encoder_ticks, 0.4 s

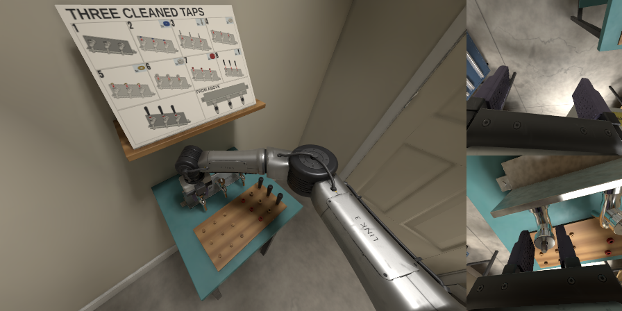R joints 91 12 -99 76 -87 82 -131, 586 -10 915, 0 0 -100, 25 -97 0, 34. L joints -6 122 27 121 127 -89 40, 356 353 1175, 0 0 -100, 0 -100 0, 94. Torso joints 350. Base. Head -19 44. Camera 238 -26 1424, 68 -23 -69, -32 -95 0
3087,2187,921,2909,1061,2980,555,34,1976,3438,2360,3421,3494,1038,2504,94,350,0,0,2048,1834,2548

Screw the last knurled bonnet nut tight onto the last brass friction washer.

3080,2187,932,2907,1055,2988,147,34,1976,3438,2360,3421,3494,1038,2504,94,350,0,0,2048,1834,2548
